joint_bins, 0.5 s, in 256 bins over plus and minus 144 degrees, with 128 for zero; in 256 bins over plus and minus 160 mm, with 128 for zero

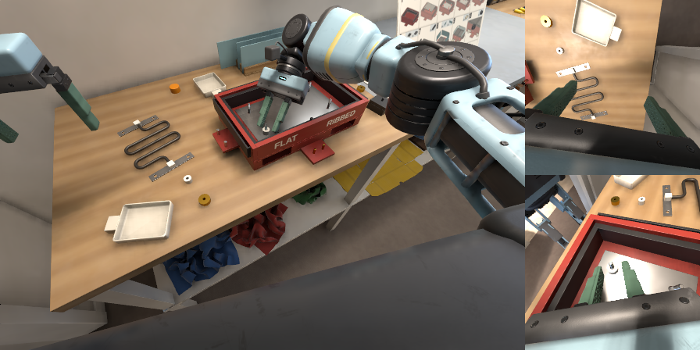R joints 118 15 -104 35 144 -103 64, 581 -126 63, -54 51 -67, 68 73 0, 30. L joints 141 45 -97 97 106 -97 51, 519 250 191, 0 1 -100, 0 100 1, 110. Torso joints 381. Base. Head -14 55. Camera 194 -17 422, 56 -13 -82, -23 -97 0

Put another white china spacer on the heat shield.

135 137 130 143 126 127 131 70 128 128 128 128 128 128 128 255 128 128 128 128 128 128
